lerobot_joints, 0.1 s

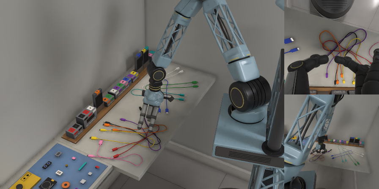R joints 48 42 36 131 -53 20 -55, 520 -113 900, 4 11 -99, 8 99 11, 15, tips 0 -20 158, 30 124 157, 0 18 160, -30 116 165. Torso joints 592. Base. Camera 116 1435 2290, 22 -76 -61, -96 -27 -2
{"j1.pos": 48.5, "j2.pos": 41.7, "j3.pos": 35.5, "j4.pos": 131.4, "j5.pos": -52.7, "j6.pos": 20.5, "j7.pos": -54.8, "grip.pos": 10, "thumb_x.pos": 0.0, "thumb_y.pos": -20.5, "thumb_z.pos": 157.6, "index_x.pos": 30.3, "index_y.pos": 124.4, "index_z.pos": 157.1, "middle_x.pos": 0.0, "middle_y.pos": 17.9, "middle_z.pos": 159.7, "ring_x.pos": -30.3, "ring_y.pos": 115.8, "ring_z.pos": 164.5, "t1.pos": 592.3, "forward.pos": 0.0, "left.pos": 0.0, "turn_left.pos": 0.0}

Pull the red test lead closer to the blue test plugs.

{"j1.pos": 51.9, "j2.pos": 44.6, "j3.pos": 40.3, "j4.pos": 132.4, "j5.pos": -56.6, "j6.pos": 23.8, "j7.pos": -67.5, "grip.pos": 10, "thumb_x.pos": 0.0, "thumb_y.pos": -20.4, "thumb_z.pos": 157.6, "index_x.pos": 30.3, "index_y.pos": 124.8, "index_z.pos": 156.6, "middle_x.pos": 0.0, "middle_y.pos": 18.1, "middle_z.pos": 159.8, "ring_x.pos": -30.3, "ring_y.pos": 121.5, "ring_z.pos": 159.4, "t1.pos": 591.7, "forward.pos": 0.1, "left.pos": 0.0, "turn_left.pos": 0.0}
